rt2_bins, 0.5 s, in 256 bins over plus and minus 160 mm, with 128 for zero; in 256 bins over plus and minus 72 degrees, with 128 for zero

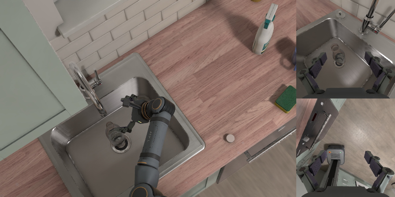R 641 -216 1047, 0 0 -100, 0 -100 0, 106. L 388 707 990, -13 76 -64, 99 17 0, 106. Camera -28 311 2549, 31 19 -93, 32 -94 -8

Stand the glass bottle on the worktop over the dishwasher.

0 128 128 128 128 128 128 0 122 125 121 129 128 130 0
